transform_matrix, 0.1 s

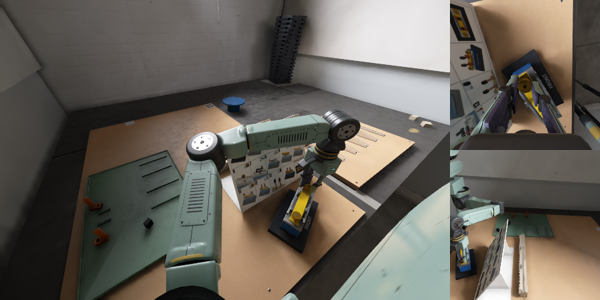R 379 -493 129, -2 -1 -100, -98 19 2, 24. Base. Camera 230 -45 577, 67 -41 -62, -52 -86 0
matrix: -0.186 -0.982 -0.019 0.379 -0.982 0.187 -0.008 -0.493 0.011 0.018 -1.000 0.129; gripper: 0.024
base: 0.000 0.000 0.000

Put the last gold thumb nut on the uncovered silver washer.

matrix: -0.224 -0.974 -0.020 0.380 -0.975 0.224 -0.006 -0.494 0.011 0.018 -1.000 0.128; gripper: 0.013
